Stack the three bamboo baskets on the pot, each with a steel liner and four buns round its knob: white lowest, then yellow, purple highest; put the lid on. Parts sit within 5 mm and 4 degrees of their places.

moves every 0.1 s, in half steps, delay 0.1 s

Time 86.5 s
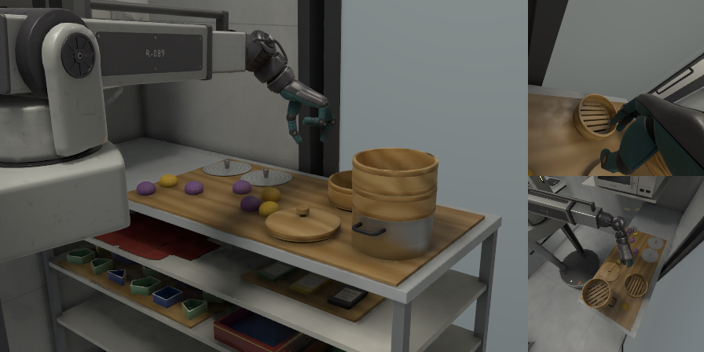C518 R523587587506600497599494513038t515518622i523573623m506570623r491531578l481532571e481536560

R462530590502474504500t500504500i500498500
R461532588503474505500t501506498i500493499m500495498r500500498l501500499
R461532588503474505500t500501500i500499500m500499500r500500499l501500500
R461530588502476504500t500502500i500499500m500499500
R461530588502478504500t500509498i500497499m500497499r500499498l501500498
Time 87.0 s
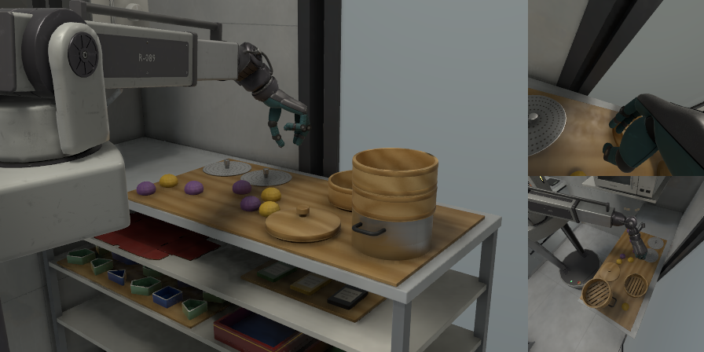C518 R511596612503600498593498536024t516526621i524566623m506566622r491531577l481532570e476542577

R460532589502480504500t500501500i500501500m500501500r500500501l501500500
R461532588503482503500r500500501
R466530579503484503500m500503501
R473526565502488504500
R483528541
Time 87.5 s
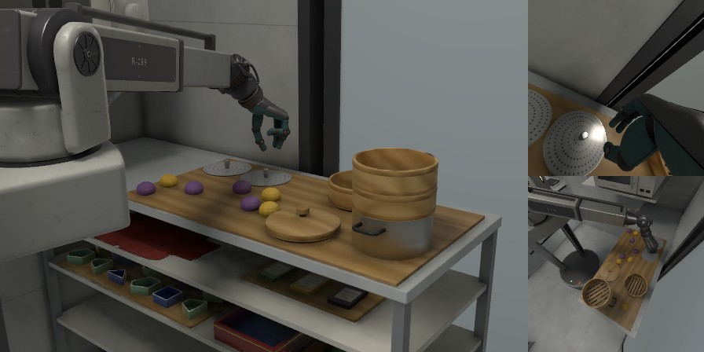C518 R500605636501600500585500553025t515528622i524568623m506567623r491531578l482532570e470550595

R495528518
R500518504
hold
hold
hold
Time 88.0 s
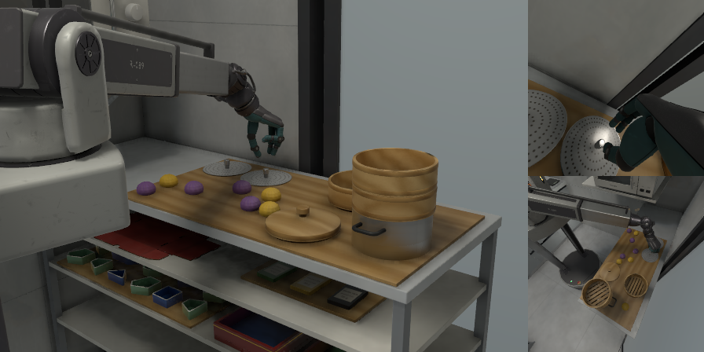C518 R497610642500600500584500555026t515527622i524568623m506568623r491531578l482532570e469555600

hold
R503514497
R505530496
R505542496
R503546497
R503540497
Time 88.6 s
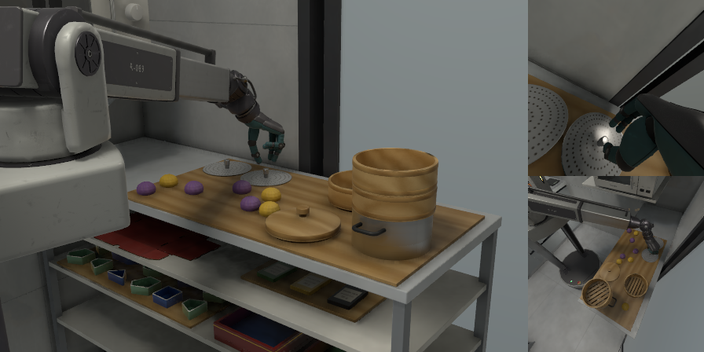C518 R498616641500600500584500555026t515527622i524568623m506568623r491531578l482532570e469560600

R501528497
R502514499
hold
hold
Rt500502500i500499500m500498500
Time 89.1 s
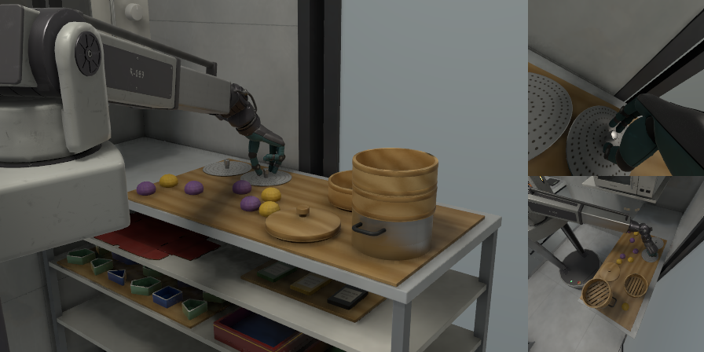C518 R498623641500600500584500555026t515527622i524568623m506568623r491531578l482532570e469565600

Rt500505500i500496500m500495500
hold
Rt500504500i500495500m500495500
Rt500504500i500495499m500495500
Rt500504500m500495500
Rt500504500i500497499m500495500
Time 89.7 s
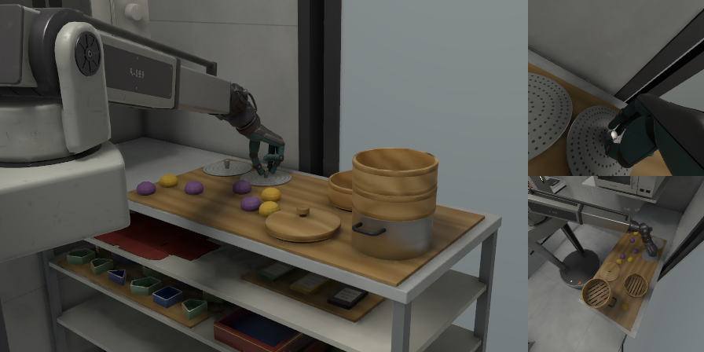C518 R498623641500600500584500555014t515532622i524562623m506561623r491531578l482532570e469565600

Rt500499500i500499500m500495500
Rt499500500i500502501m500499500
Rt500505498m500498498r500500499
Rt501511497i499500500m500497498r500499496l501500497
Rt501507498i499500500m500498499l502499496
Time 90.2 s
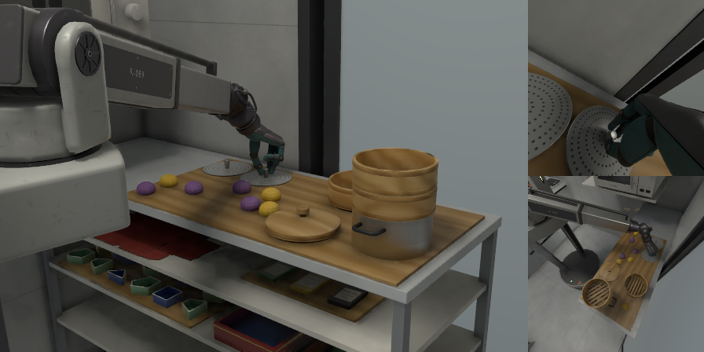C518 R498623641500600500584500555011t515533622i524562623m506558623r491531578l482532570e469565600

R502498499t500505499i500499500m500497499r500499496
R502488499i500497500m500496499r500499496l501499496
R502478499t500506498i500496499m500495498r500499496l501499496
R502468499r500499496
R502460499t500508497i499496499m499495498r500499496l501500497
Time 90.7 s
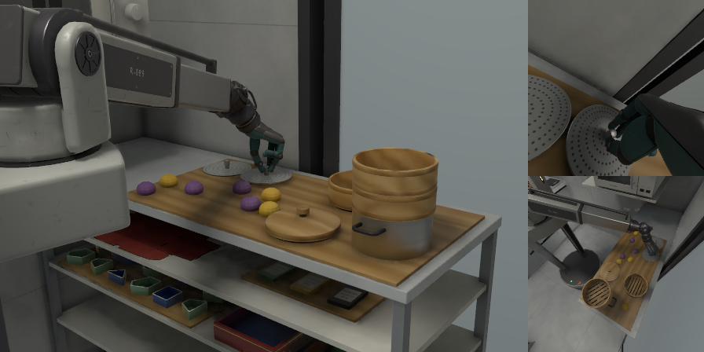C518 R498620641500600500584500555008t516536622i524562623m507557623r492530573l483530564e469563600

R502464499t500509497i499495499m499495498r500499496l501500497
R502472499t500510496m499494498r500499496l501500497
Rt500511496i499494499r500499496
R502496499r500500496l501501498
Ri499493498
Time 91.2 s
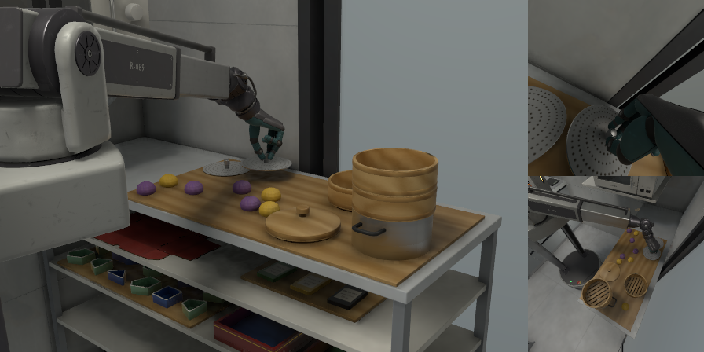C518 R498613641500600500584500555006t516537621i523562623m506555622r492528568l483530559e469557600

Rr500500497l500501499
R503498497
R512490483
R525480469r500501498
R539470451
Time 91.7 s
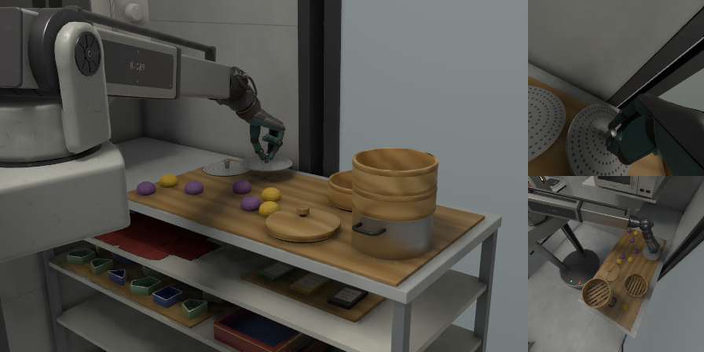C518 R499612640500600500584500555006t515537621i524562622m506554622r492528565l483531557e470556598

R550462437
R557458428
R560456424500498500500
R559456422
R561454421
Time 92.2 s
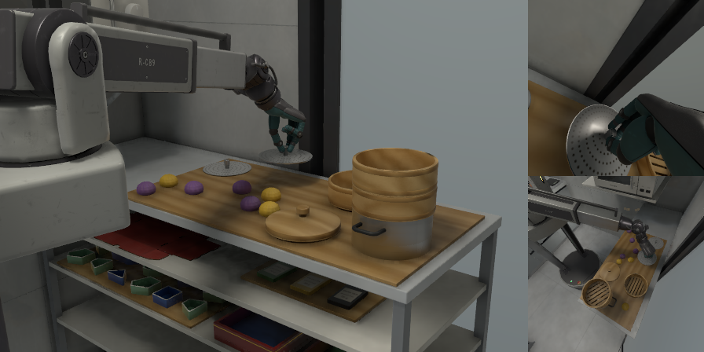C518 R512602623499600500583500555006t515537621i524562622m506554622r492529564l483531557e481547582

R558456420
R555456419
R555456418
R554458416499498498500
R551456415
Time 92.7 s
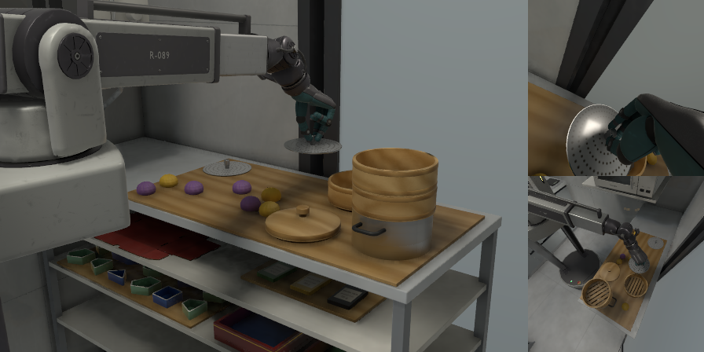C518 R527590601499600500583500555005t515537621i524562622m506554622r492529564l483531557e493537561

R548456414
R548458414
R548458412
R544458409
R541458408
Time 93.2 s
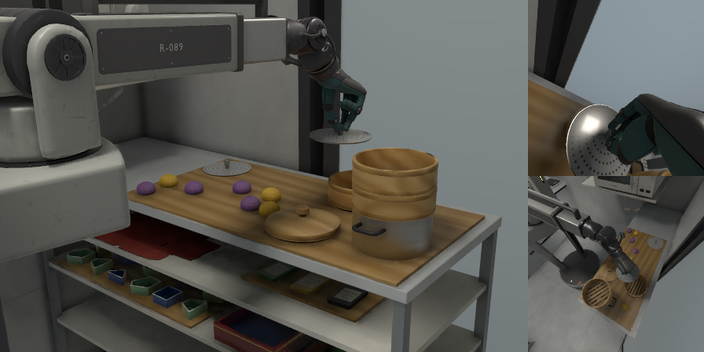C518 R540578577500600500583500556005t515537621i524562622m506554622r492529564l483531557e503527540

R540460409
R537460408500498500500
R537462408i499492498m500497499l501500500
R539462407
R539468407
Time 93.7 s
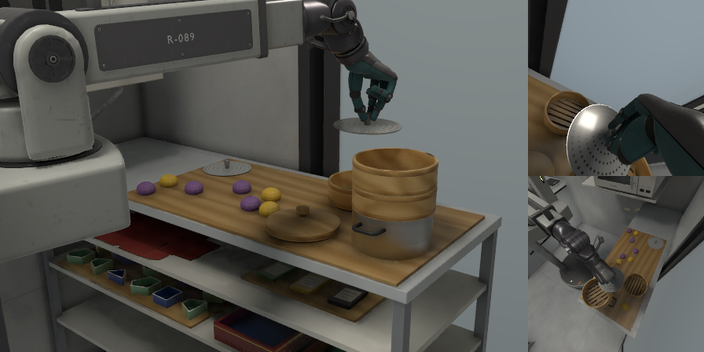C518 R550567552500600501582499557005t515537621i524562623m506554622r492529564l483531557e510518518

R536480411
R529514429
R519546451
R511552477
R504538494
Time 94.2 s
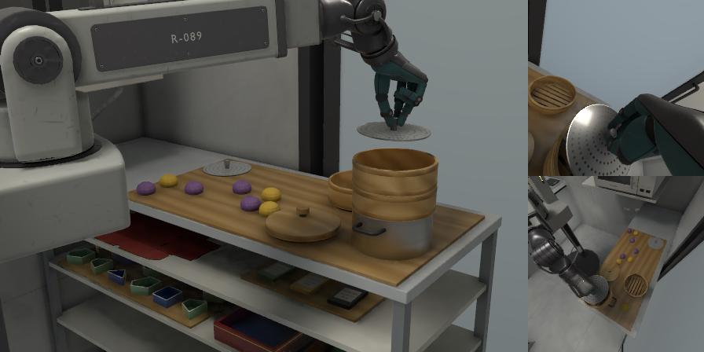C518 R558567531500600501582500557005t515537621i524562622m506554622r493529564l483531557e516518500

R502520499
hold
hold
hold
R503522501
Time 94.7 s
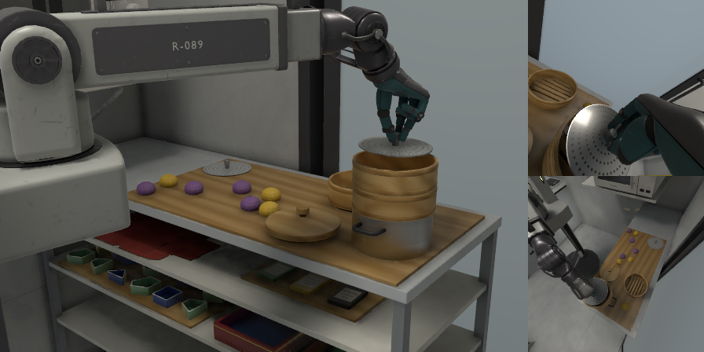C518 R559572530500600500582500557005t515537621i524562622m506554622r493529564l483531557e516522500

R503546501
R503558501
R500562500t501508498i498494499m500498499
R500554500t500503500i499498500m500499500
R502540499t500499500i500500499m500501500r500500499
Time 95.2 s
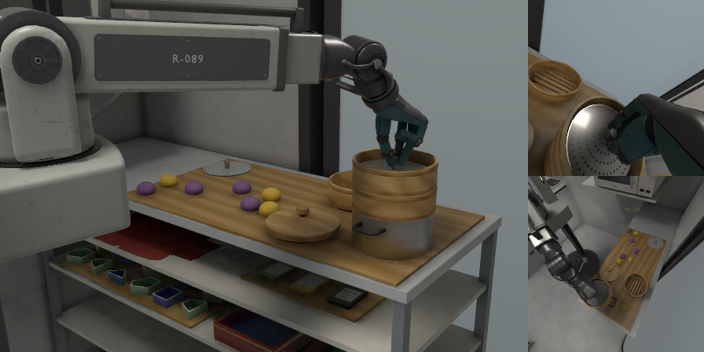C518 R559586530500600500582500557006t515537622i524562623m506554622r493529564l483531557e516532500

R503522501i501501500r500501500
Rt500499499m500501500r499500500
Ri500501500m500502500r499500500
Rt500497500i500504500m500504500r500500499
Rt500493500i500509500m500510500r500500503l500499503
Ri500508500m500512500r500499506l500500505
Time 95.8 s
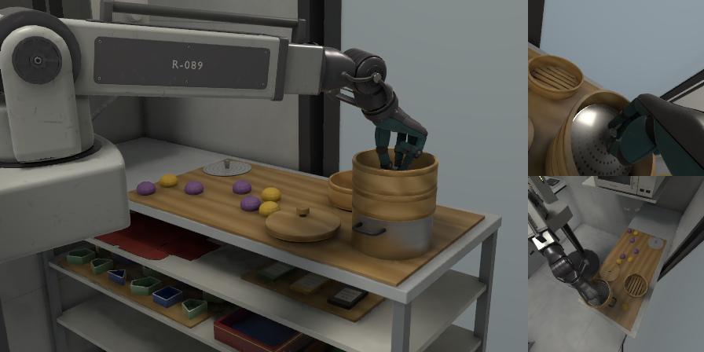C518 R559590530500600500582500557010t515535621i524564623m506557622r492529565l483531557e516536500

Rm501508500r499501510l499501510
Ri499499499
R502496499l500500503
R502478499i499497500r500501503l500501502
R500458500t500497500i500501500m500503500r500501503l500501502
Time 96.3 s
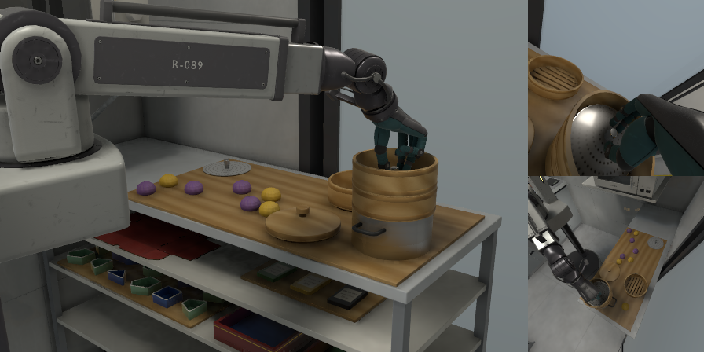C518 R559589530500600500582500557025t515529621i524570623m506567623r492530575l482531566e516536500

R499432503498500501500t500493500i500505500m500506500l500501505
R495416509497500499500t500490500i500508500m500509500
R477426532497500497500t500489500i500510500m500511500
R458448557497500497500t500488500i500511500m500511500
R448488573495500498500i500507500
